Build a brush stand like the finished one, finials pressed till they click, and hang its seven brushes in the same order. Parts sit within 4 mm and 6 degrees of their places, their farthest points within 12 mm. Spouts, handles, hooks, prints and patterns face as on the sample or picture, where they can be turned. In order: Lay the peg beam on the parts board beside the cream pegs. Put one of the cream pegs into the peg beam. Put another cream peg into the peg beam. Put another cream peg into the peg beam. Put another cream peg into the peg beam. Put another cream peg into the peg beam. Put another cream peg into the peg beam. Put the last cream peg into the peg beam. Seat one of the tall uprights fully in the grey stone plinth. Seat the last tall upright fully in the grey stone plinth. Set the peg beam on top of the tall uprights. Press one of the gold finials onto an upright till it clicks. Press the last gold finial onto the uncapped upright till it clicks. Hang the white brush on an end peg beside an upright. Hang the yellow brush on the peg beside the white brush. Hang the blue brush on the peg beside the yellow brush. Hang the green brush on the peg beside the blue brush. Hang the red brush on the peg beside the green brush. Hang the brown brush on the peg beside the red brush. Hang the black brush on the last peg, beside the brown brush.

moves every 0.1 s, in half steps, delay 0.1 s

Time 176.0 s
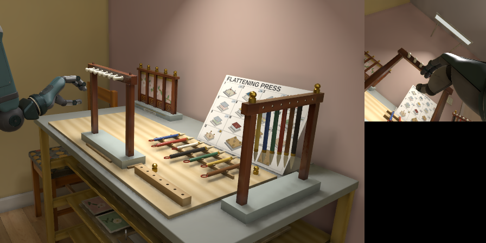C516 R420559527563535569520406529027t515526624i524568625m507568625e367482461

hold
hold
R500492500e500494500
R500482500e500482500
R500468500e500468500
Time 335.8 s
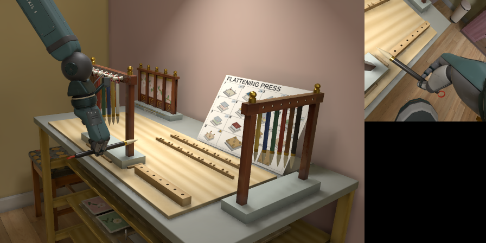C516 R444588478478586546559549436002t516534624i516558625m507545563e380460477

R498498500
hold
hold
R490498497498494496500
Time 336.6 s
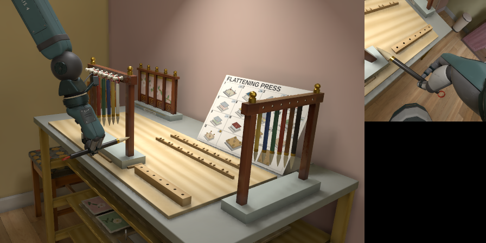C516 R439587478479590539572541444002t516534624i516558625m507545563e378456476

R462486542480444476500
R467484551480444476500
R468482555478444476500
R470480559478444476500
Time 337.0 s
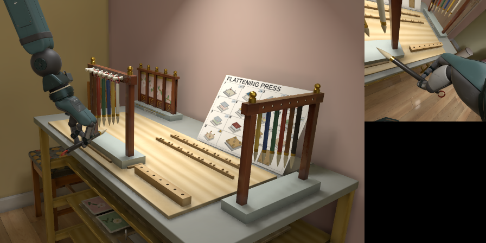C516 R431584485485597518594520473002t516534624i516558625m507545563e374448481

R472480561476444475500
R471480563476446475500
R471480563477448473500
R471480563475448473500
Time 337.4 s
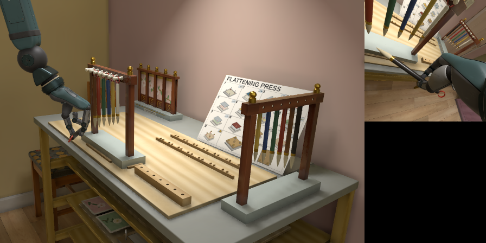C516 R426580497500600497599500510002t516534624i516558625m507545563e371443489

R474480562475448471500
R472482561473450469500
R472482561473452469500
R469482563473452469500
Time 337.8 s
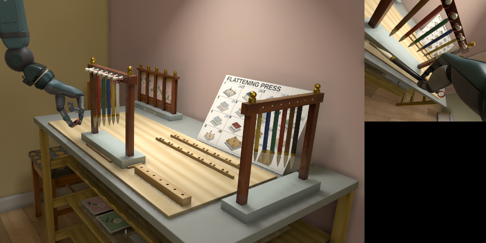C516 R421575508525595482587486547002t516534624i517558625m507545563e368442497

R469482563471454467500
R470484561471454465500
R472484561472456463500
R472484561470458461500
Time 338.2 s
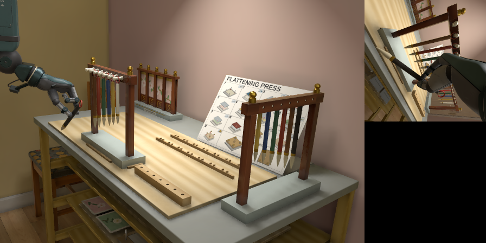C516 R416571520554581477562480576002t516534624i517558625m507545563e367443506

R472484561470458459500
R472484561470460457500
R473484564472464455500
R475486564473466453500
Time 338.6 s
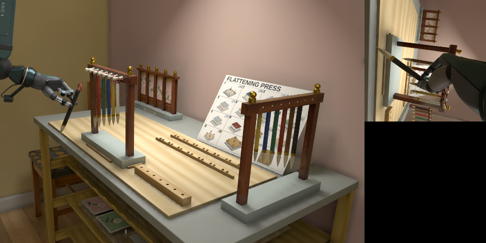C516 R411566533581556482532485594002t516534624i517558625m507545563e368449516

R481486564473468453500
R489488565476474457500
R498488562482478462500
R509492551487486473500
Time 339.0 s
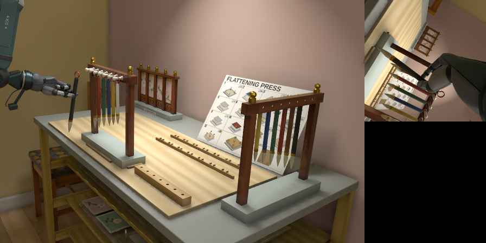C516 R409562547597525493508496600002t516534624i517558625m507545563e367458527

R518496538491492485500
R518498524497496494500
R513498513
R505500507
